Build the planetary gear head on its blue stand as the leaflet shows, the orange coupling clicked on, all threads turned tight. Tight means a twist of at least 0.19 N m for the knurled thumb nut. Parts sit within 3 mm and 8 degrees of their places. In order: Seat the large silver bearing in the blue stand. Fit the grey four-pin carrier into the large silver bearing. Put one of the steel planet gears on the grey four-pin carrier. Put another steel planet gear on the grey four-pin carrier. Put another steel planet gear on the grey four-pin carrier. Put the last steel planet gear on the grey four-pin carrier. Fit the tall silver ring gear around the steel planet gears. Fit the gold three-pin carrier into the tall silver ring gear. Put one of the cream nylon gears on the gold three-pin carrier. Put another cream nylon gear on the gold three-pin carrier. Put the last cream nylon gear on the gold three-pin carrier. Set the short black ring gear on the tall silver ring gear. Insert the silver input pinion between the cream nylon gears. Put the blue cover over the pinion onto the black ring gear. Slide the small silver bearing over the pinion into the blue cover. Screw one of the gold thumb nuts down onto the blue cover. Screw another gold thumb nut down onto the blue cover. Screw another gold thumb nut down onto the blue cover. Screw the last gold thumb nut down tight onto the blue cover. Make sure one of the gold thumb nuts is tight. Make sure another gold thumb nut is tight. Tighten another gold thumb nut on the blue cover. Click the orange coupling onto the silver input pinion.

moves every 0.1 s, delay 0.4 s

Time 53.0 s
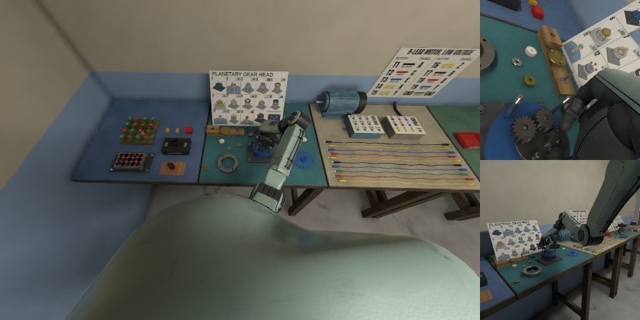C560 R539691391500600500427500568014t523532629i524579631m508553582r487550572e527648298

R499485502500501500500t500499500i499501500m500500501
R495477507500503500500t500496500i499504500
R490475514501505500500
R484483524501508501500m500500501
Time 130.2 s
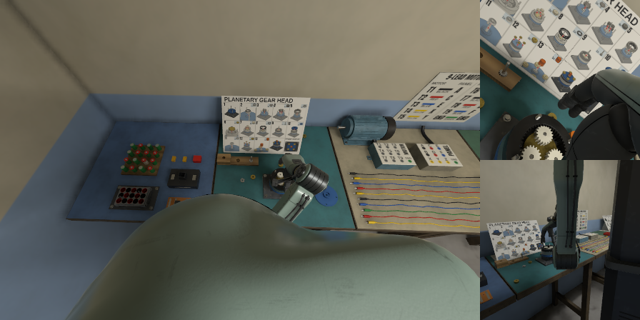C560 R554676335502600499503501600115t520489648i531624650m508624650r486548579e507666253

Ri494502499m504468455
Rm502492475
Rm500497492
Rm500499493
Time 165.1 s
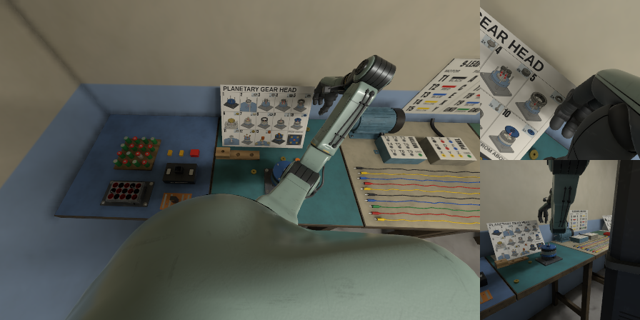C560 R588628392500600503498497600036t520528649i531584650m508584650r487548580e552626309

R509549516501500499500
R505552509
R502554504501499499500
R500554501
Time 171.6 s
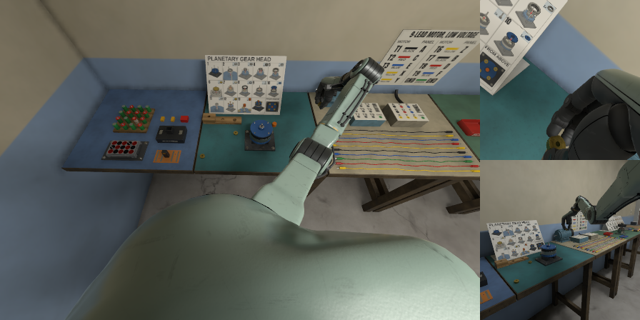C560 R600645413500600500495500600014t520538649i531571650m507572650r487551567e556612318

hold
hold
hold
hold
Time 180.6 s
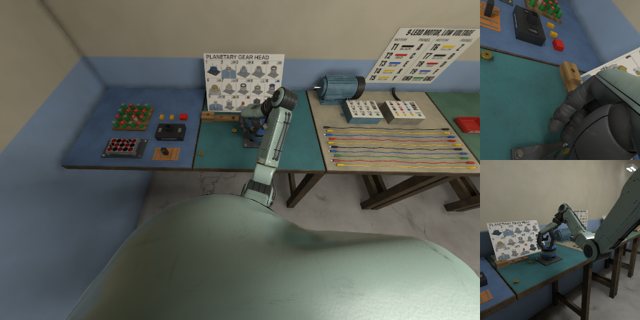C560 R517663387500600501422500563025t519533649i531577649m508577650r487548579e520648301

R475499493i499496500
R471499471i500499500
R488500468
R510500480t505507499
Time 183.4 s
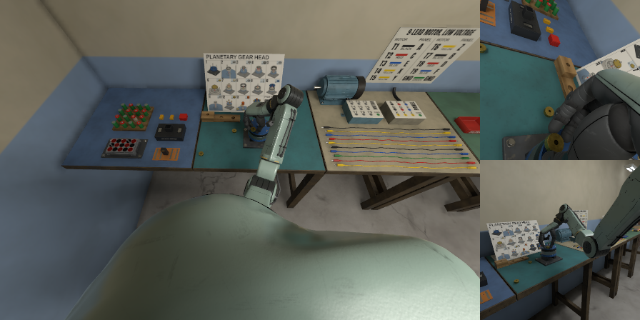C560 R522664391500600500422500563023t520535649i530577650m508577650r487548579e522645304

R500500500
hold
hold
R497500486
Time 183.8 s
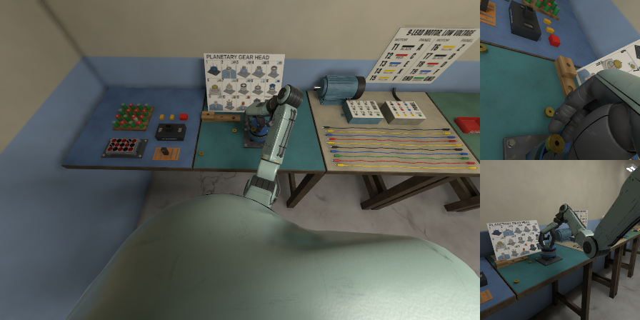C560 R522664391500600500422500563023t520535649i530577650m508577650r487548579e522645304

R496500477
R509501497
R522501523
R512501530m499492498
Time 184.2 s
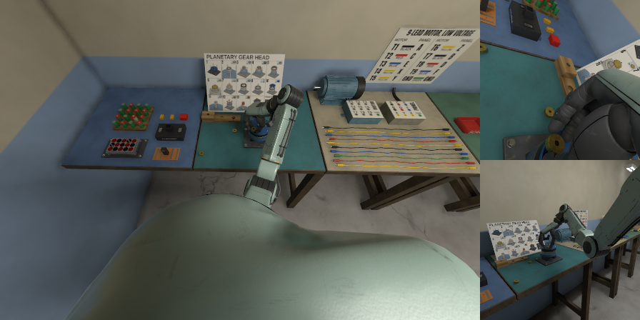C560 R522664391500600500422500563024t519535649i530577650m508577650r487548579e522645304

R493501521
R476500495i500497499m500499500
R470500471t500501500m500501500
R487500467
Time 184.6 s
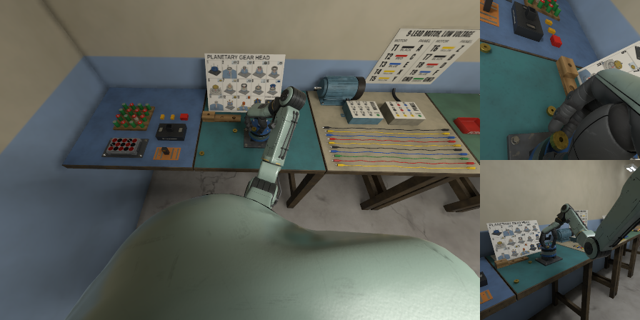C560 R526663393500600500422500562027t519534649i532582651m508579650r487548579e525643307

R509501480t507508499i500501500
R527501508t502502499
R530501530t500501500
R513501532t499499500m499493498
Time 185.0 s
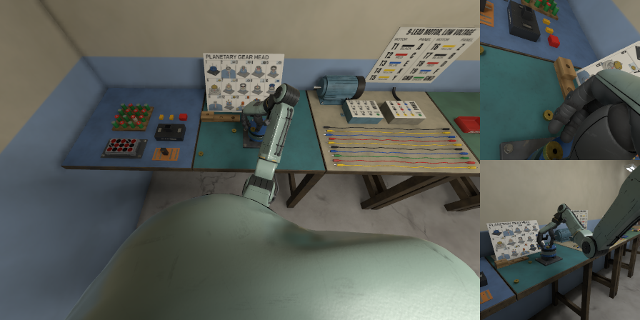C560 R517664388500600500422500562027t517531649i531577650m508577650r487548579e519648301

R491500519i498495499m500496499
R475500493t500501500i499498500m500499500
R472500474t500507499i499498500m500498500r500501499
R491500482t505515497i500496499m500496499r500500496
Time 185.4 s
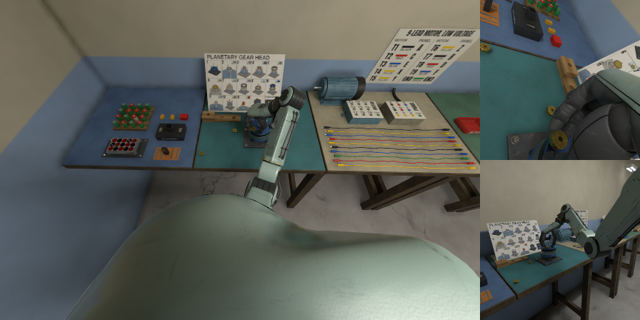C560 R525664391499600500422500562027t520535648i532582651m508581650r487548579e524644305

R512500502500497500500t508524495i499493498m500493498
R516501509499485500500t504526491i499490497m499490496r500500496
R508501507500475500500t500531486i498487495m499486493r500500497
R504500506501482500500t495526488m499485492r500500497
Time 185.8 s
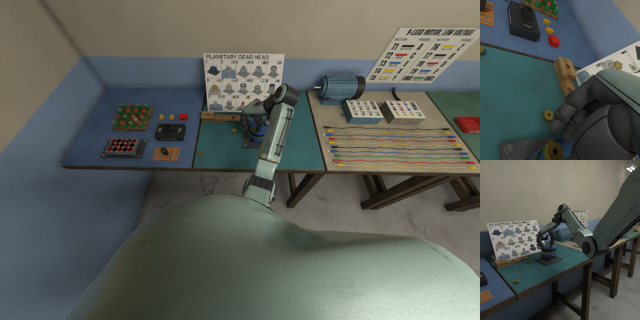C560 R517664389500600500422500562026t516532649i530577650m508576649r487549579e520647303

Rt491525489i499490496m499483492r500501497
Rr500501497
R502499505500500500500t494526488m499485494r500501497
Rt494527488i499491497m500484494r500501497
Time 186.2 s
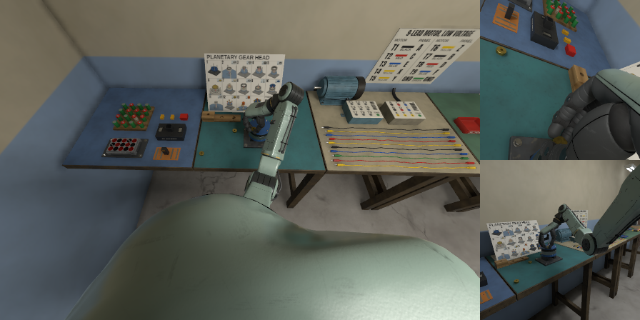C560 R521664391500600500409500542005t530547645i529569647m508574648r487548574e524641310

R503499506500503500500
R503499505501516500500i498490497m500484494r500501498
R503499504501529500500
R503500502500534499500t490516493i498488496m499485493r500501499
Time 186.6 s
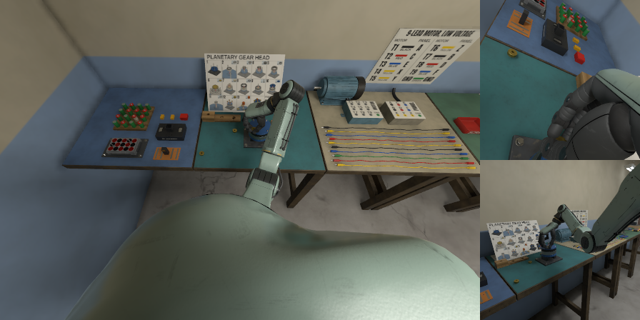C560 R522664391500600499408500540001t532550645i530567647m507573648r487550570e524641310

R503500502500535499500i498487495m500484493
R504500501500536500500m500484493
R503500501501535500500t490516492i498486495
R503500499500535499500m498484492
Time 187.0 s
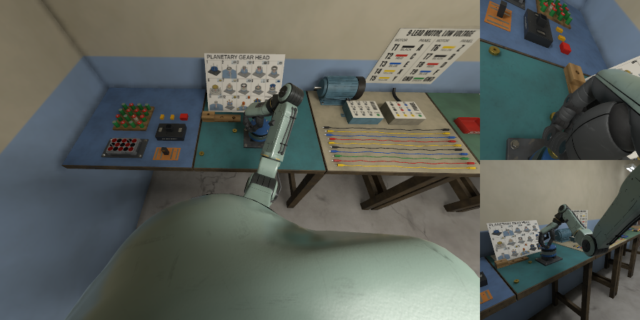C560 R521664391500600500423500564000t535560641i529568648m507570648r486551567e522647303

R504500498500533499500m498484493
R504500497501521500500t491514493i499484494
Rt492513493i498483493
R503500496499500499500t491504498i499489495m500491495r500499503
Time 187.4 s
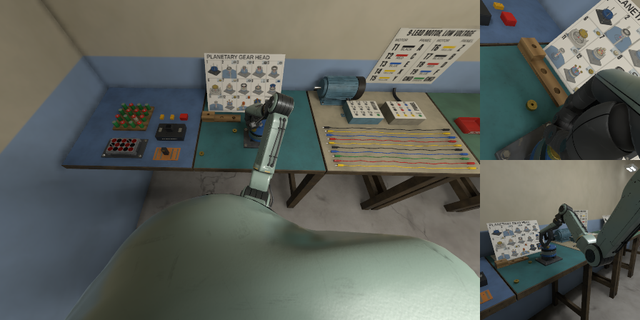C560 R521664391500600500466500594000t534562641i529569649m509569649r486551567e515653294

R503500496499497499500t490484506i500500499m500503499r500499506
R503500496499493500500t488471508i502507500m500511501r500499509
R504500496500490500500t488469508i502507500m500512501r500500508
R506500496500489499500t485465508m500510501r500499506
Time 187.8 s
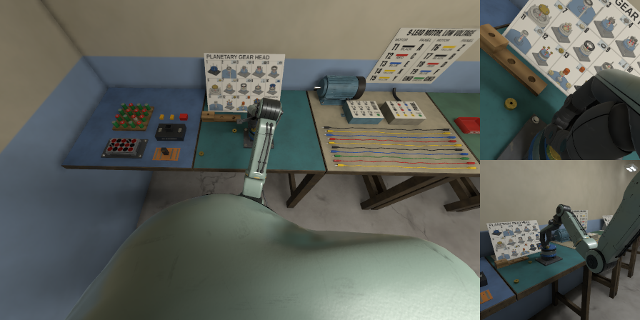C560 R521664392499600501490499599000t534563641i530571650m508568649r486551567e512654292

R508501497499490499500t484466507m500503501r500498504
R507503499499494500500t482472504
Rt493493500m500499500
Rt501507499
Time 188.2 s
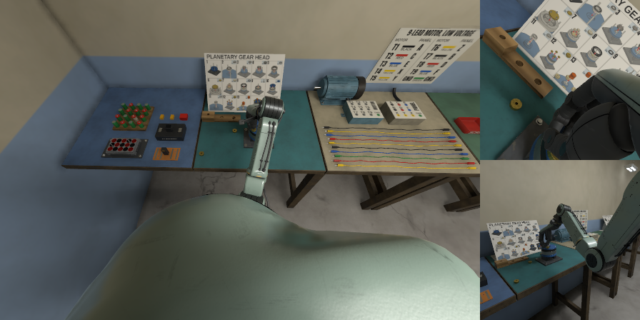C560 R521663392500600501480499598002t532555643i531577650m508577649r487550576e514653293

Rt505511500
Rt504508500
Rt502504500
R501496501
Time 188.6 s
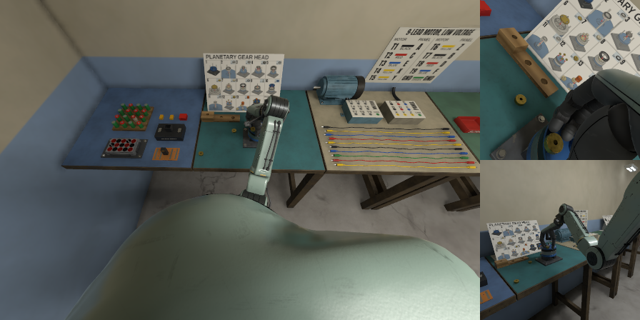C560 R522664391500600500470500596039t515521649i531579650m508580650r487548580e514653294

R500488501
R496481503t500497500i500504500m500504500
R491478506t500496500
R483486513500499500500
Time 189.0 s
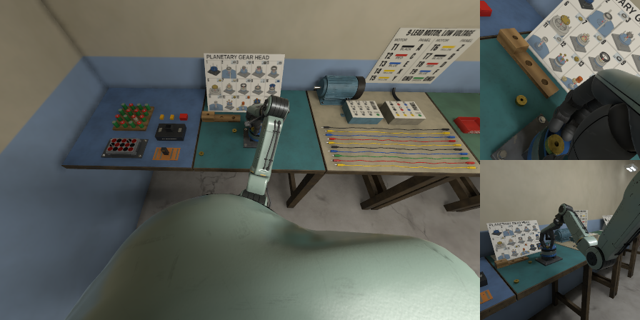C560 R522664391500600500471500596028t519532649i531579650m508580650r487548580e515653295

R475502521
R469518525
R467529526
R469536524501499500500
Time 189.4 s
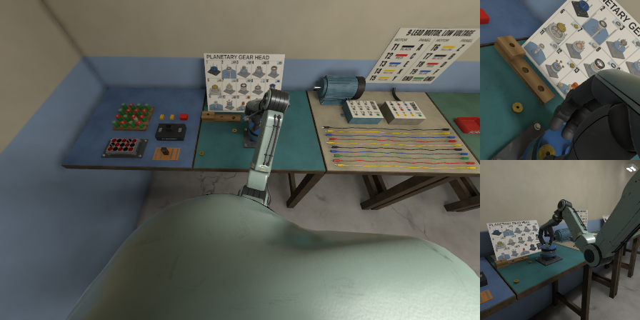C560 R519656394500600500470500596034t519529649i531583650m508583650r487548580e514649301

R472539521
R479535516
R487527509
R494516504
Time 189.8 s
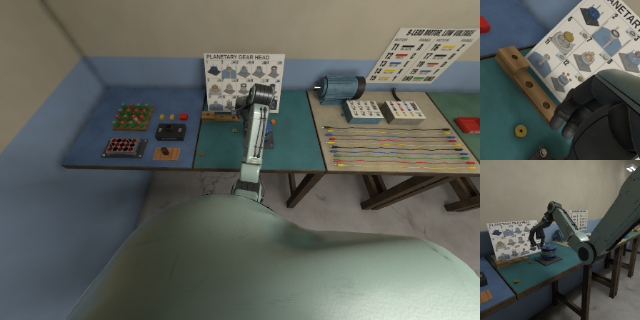C560 R506665404500600499469501595036t519528649i531583650m508584650r487548580e508648303

R499507501
hold
R500500500
hold
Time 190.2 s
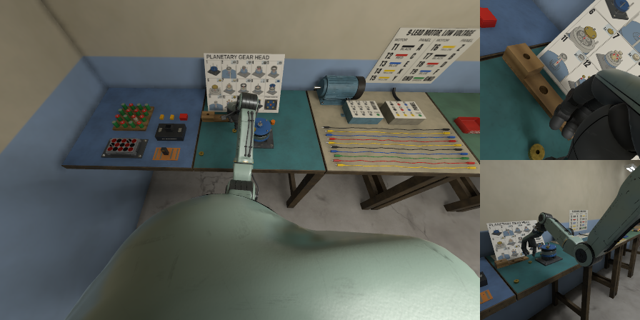C560 R498678410500600499469501595036t519528649i531583650m508584650r487548580e505649303

hold
hold
R500500499
hold
hold
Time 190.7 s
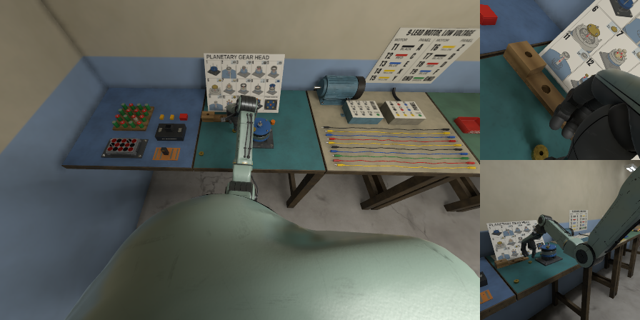C560 R498679411500600500469500595036t519528649i531583650m508584650r487548580e505649302

hold
R500505500
R500511500
R500518500
R500522501t500503500i500499500m500498500
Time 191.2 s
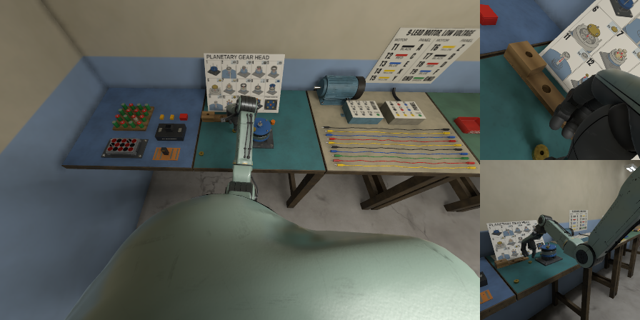C560 R498679411500600500469500595036t519528649i531583650m508584650r487548580e505649302

R500520500t500507500i500496500m500495500
R500514500
Rt500505500i500496500m500495500
R500501500t500504500i500496500m500495500
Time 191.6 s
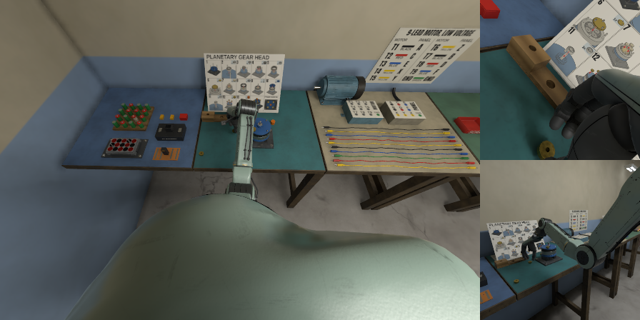C560 R498685411500600500469500595036t519528649i531583650m508584650r487548580e505650301

R500500500t500504500i500496500m500495500
Rt500505500i500496500m500495500
Rt500500499i500496500m500498500
Ri500496500m500500499
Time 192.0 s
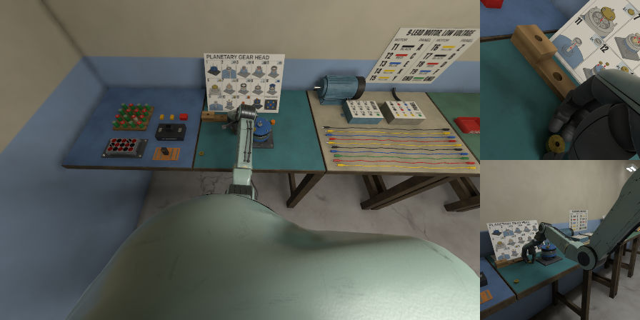C560 R498690411500600500469500595023t519535649i531579650m508578650r487548580e505651300

Ri500495500m500500499
Rt501508499i499499500m500496499r500500499
Rt501514497i499498498m500494498r500500496
Rt501510498i499500499m500496499
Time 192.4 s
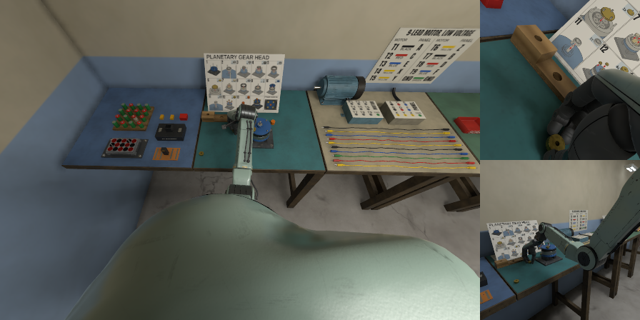C560 R498690411500600500469500595018t519537649i531574650m508574650r487548580e505651300

R500499500t501510497i499496498m500495498r500500496
R500491500t501511497m500494497r500500497
R501481500500499500500i499494498r500500497
R506467499i499495499r500501497
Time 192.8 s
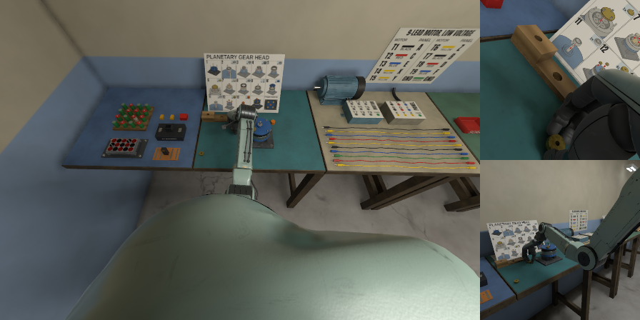C560 R498690411500600500469500595016t520539648i531574650m508574650r487548577e505651300

R512456499499498500500r500501497
R519452499499496500500t501512497m499493498r500501497
R527454498500495500500t501513496i499494498r500501497
R535459497499494501500t501515496i499493498m499492497r500501497
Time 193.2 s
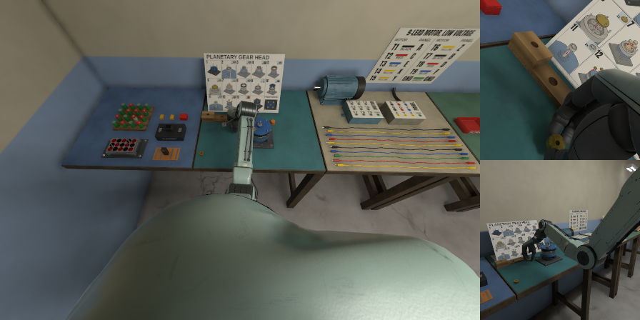C560 R499684411500600500468500595015t520539648i531574649m508574649r487548573e505650301

R541464496499492500500m500491497r500501498
R547470496499491500500r500502498
R549478496499491500500
R548490496500492500500
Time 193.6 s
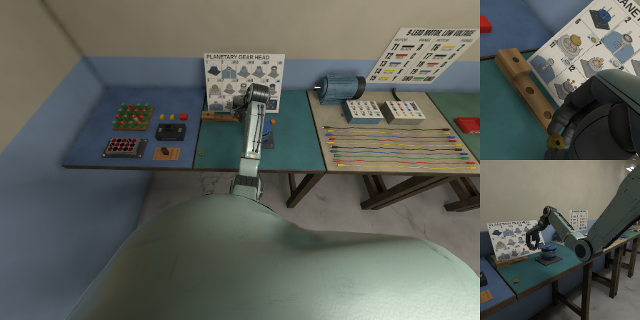C560 R510662410500600500461500592015t520539648i531573650m508573650r486550569e512644309

R542501496500493500500
R527508497499495500500
R512512499
R503509500500499500500
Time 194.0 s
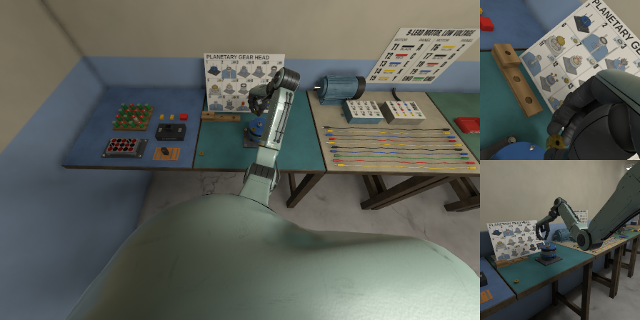C560 R531653408500600500449500586015t520539648i531573650m508573650r486552567e525637313

Rt500510497i499496499m500494497
hold
hold
R502504499502500500500
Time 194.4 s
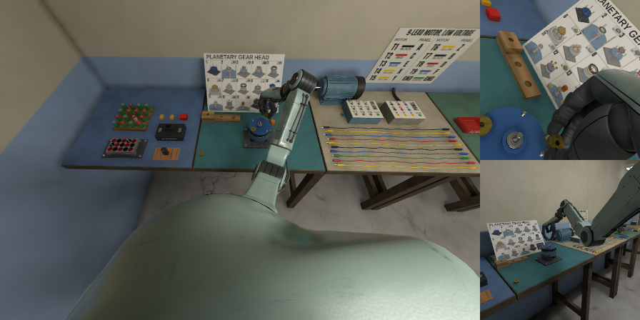C560 R538656407500600500445500584015t520539648i531573650m508573650r486552567e529636313

R502508498504500501500
R501510498503500501500
R501509499
R500507500
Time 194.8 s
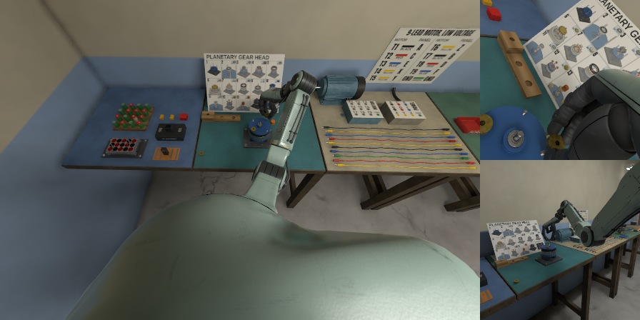C560 R539657407500600500445500583015t520539648i531574650m508573650r486552567e529636313

R500505500
R500504500
R500503500
hold
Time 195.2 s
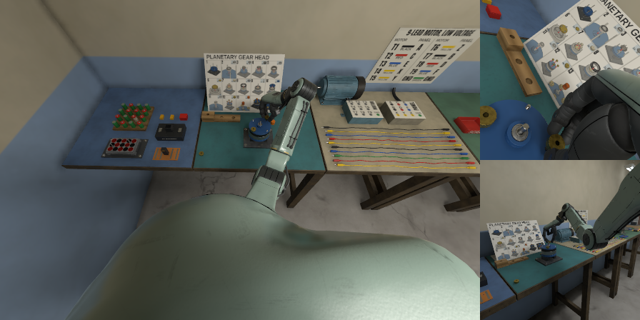C560 R539661407499600504445496583015t520539648i531574650m508573650r486552567e529639310

hold
hold
Rt499510497
Rt500507498i499496499m500495498
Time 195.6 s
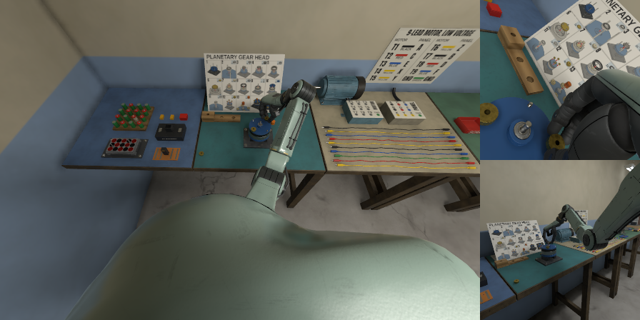C560 R539663407499600504445496583015t520539648i531574650m508573650r486552567e529639310

R500500499t500502499i500499499m500498499
Rt500499500i500501500m500501500
hold
R500500498t500499500i500501500m500501500
R496501491498500499500t500499500i500501500
R495501486496500499500t500497500i500502500m500502500
R511501498t500498500i500502500m500499499
R525502514m501494497
R518500523i499498499m500493497
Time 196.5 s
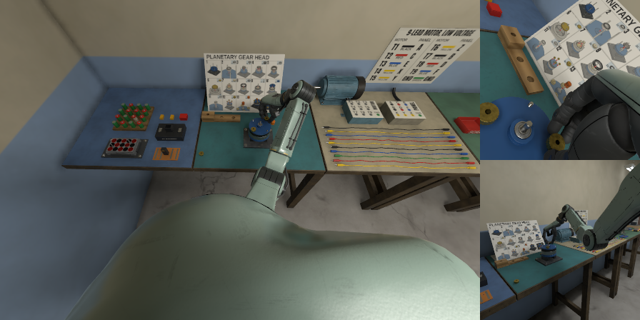C560 R539663406499600504445496583019t519538648i531576650m508576650r486552567e529639309

R499500521i498493498m500498499
R475501503m500500501r500499502
R463500482500500499500t500499500i500499500m500501501r500497507
R479499472r500497508
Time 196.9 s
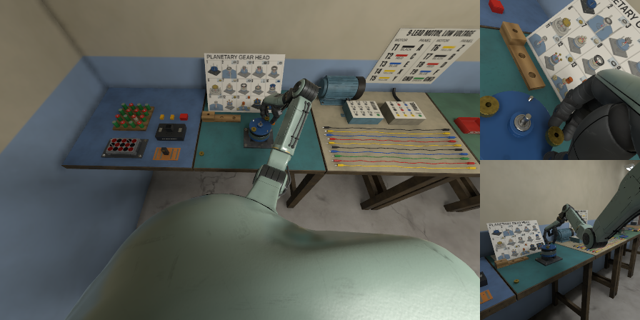C560 R544663407500600500445499583027t519536648i533584651m508579650r486552567e532636312

R502500476t508506500
R527501499r500500504
R537502519t501501500
R523502526t499500500m499492498
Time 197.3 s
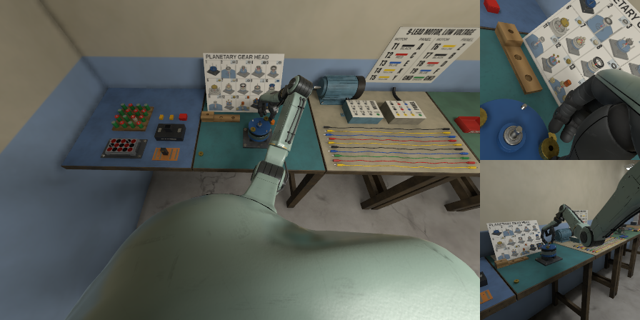C560 R535663407500600500445500583028t515530649i531578650m508577650r487549572e526640310

R499500521i498493499
R475498501m500499500r500500501
R464498481m500501500r500500502
R480500473i500501500
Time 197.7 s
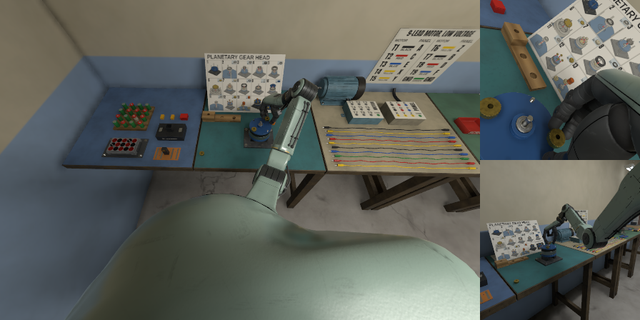C560 R543663407500600500444500583027t520535649i533584651m508580650r487549577e531636312

R503501478t507506499i500501500
R527501499t502503500
R537501519t500501500
R523502525m499492498
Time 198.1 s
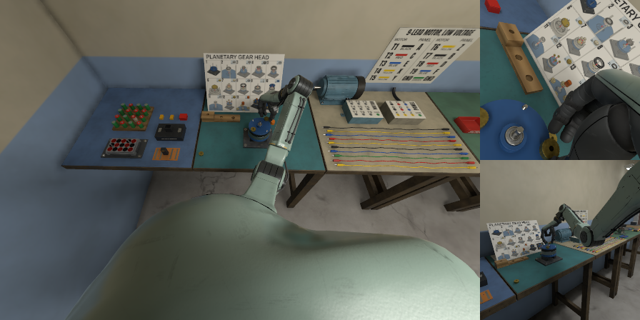C560 R535663407500600500445500583027t516530649i531577650m508577650r487549578e526640310

R499501521i499493499m500497499
R474499502m500499500
R464498481i500499500m500501500
R481500473r500499501
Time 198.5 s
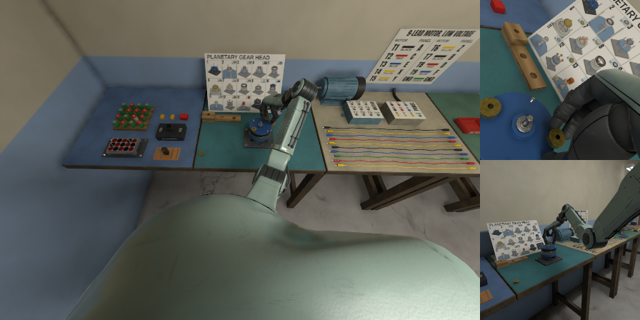C560 R545663409500600500445500583026t520535649i531582651m508579650r487549579e532634314

R503500478t508506499i500501500
R528500499
R537502519t501500500m500496499
R523502525t499500500m500492498
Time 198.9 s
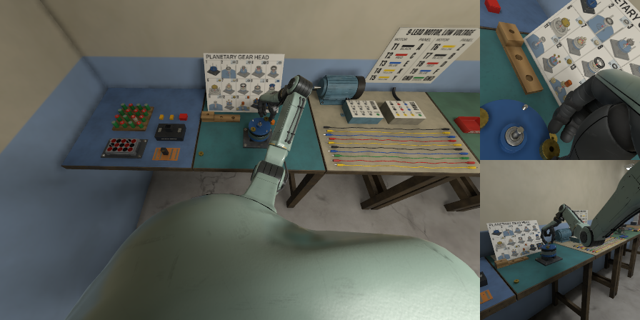C560 R535663407500600500445500583028t516530649i531577650m508578650r487549579e526640310

R499500521i498493499m500497500
R475498502m500500501
R464499481i500499500m500501500
R480500472
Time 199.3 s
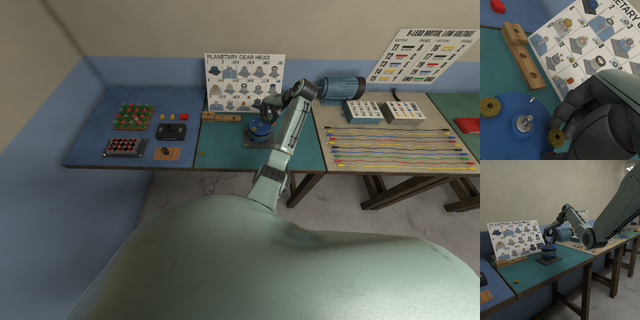C560 R545663409500600500445500583026t520535648i532582651m508578650r487548580e532634314

R503500478t507506500i500501500
R528501499
R538502519t500501500
R524502526m499492498
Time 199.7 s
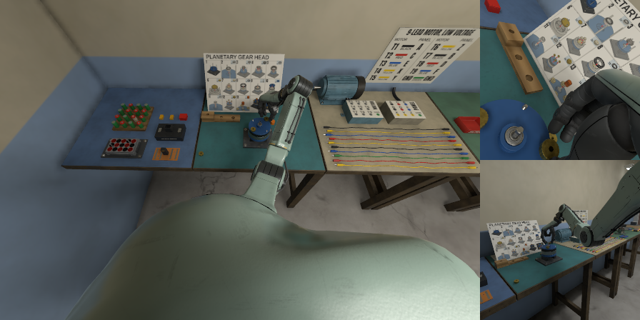C560 R536663408500600500445500583029t513529649i530577650m508577650r487548580e527637312

R499500521i499493499
R474499501m500499500
R464498481i500499500
R481500473t502500500m500501501
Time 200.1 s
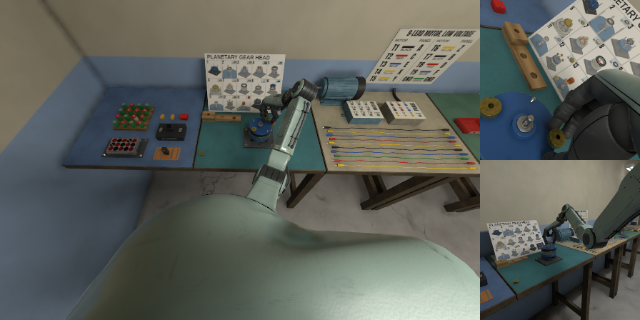C560 R543663407500600500444500583028t520535649i532584651m509580650r487548580e531636312

R504501478t508506500
R528501499t503502500
R537501519t501501500
R523502526t499500500m499492498
